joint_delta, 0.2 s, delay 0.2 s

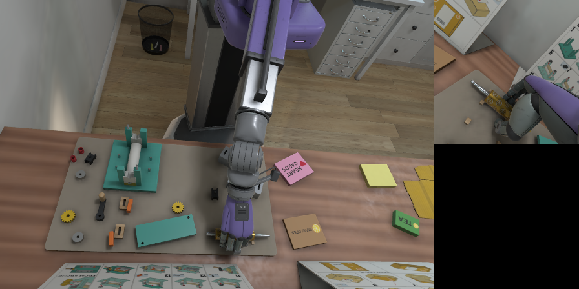R joints 22 73 111 12 -37 -19, 687 -220 26, 0 0 -100, 98 -18 0, 42, tips 15 19 122, 21 76 123, 4 76 123, -12 77 120, -28 78 107. Torso joints 697. Base. Camera 885 -457 766, -52 28 -81, 23 96 18

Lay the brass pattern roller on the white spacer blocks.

R500500500500500500490t500505500i500495500m500495500r500494500l500495501 B500500500
